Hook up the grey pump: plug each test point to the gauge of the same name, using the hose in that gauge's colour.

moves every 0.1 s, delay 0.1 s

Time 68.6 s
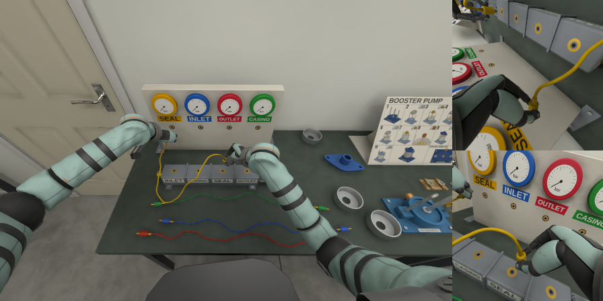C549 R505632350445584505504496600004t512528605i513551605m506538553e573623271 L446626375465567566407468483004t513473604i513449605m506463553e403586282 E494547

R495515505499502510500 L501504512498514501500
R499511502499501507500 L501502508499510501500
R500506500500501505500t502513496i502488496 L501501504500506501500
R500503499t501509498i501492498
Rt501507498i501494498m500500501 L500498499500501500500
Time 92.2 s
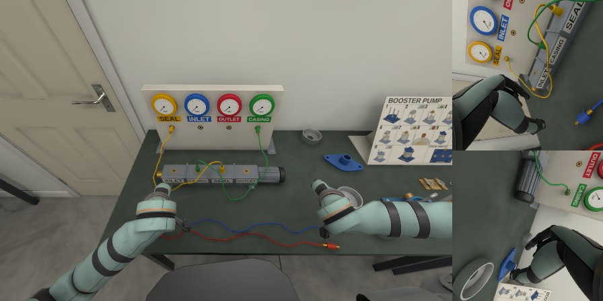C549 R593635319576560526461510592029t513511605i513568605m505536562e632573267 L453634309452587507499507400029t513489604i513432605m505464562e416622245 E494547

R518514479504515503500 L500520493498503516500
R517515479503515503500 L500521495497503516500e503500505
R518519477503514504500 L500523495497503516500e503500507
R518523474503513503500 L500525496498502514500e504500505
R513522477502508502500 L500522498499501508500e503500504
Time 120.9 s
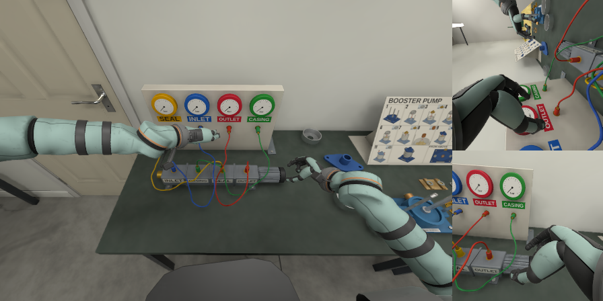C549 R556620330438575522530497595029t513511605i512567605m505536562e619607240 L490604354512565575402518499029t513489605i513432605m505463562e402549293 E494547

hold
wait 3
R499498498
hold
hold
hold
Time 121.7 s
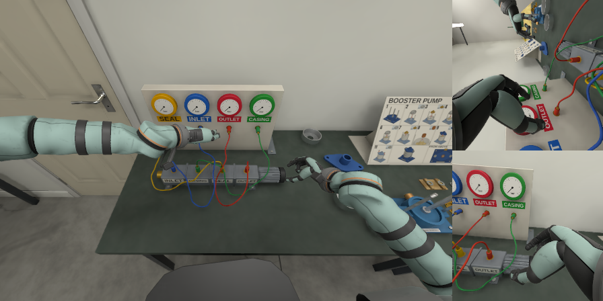C549 R556620330438575522530497595029t513511605i512567605m505536562e619607239 L490604354512565575402518499029t513489605i513432605m505463562e402549293 E494547

hold
hold
hold
hold
hold
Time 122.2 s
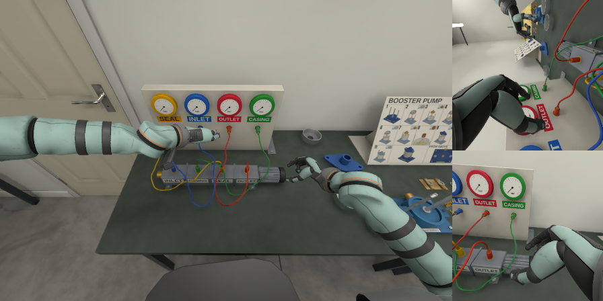C549 R556620330438575522530497595029t513511605i512567605m505536562e619607239 L490604354512565575402518499029t513489605i513432605m505463562e402549293 E494547

hold
hold
hold
hold
hold
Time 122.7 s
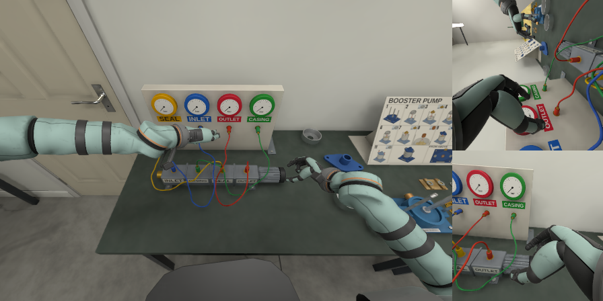C549 R556620330438575522530497595029t513511605i512567605m505536562e619607239 L490604354512565575402518499029t513489605i513432605m505463562e402549293 E494547

done
